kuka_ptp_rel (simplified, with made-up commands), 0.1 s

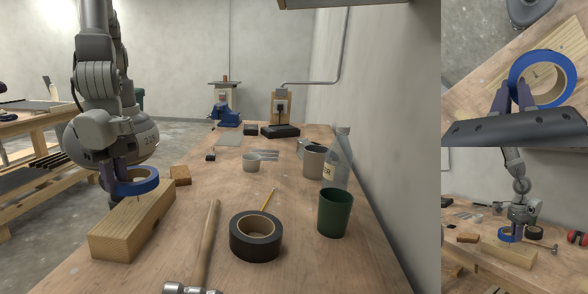R joints 51 43 -4 113 6 25 -35, 291 -366 128, 0 0 -100, 42 91 0, 18. Torso joints 292. Camera 653 -782 388, -26 91 -33, 96 27 -1

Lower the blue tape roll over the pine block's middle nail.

PTP_REL {A1 0.17, A2 1.23, A3 0.19, A4 -0.18, A5 0.07, A6 -1.08, A7 -0.10}
GRIP(0.5)
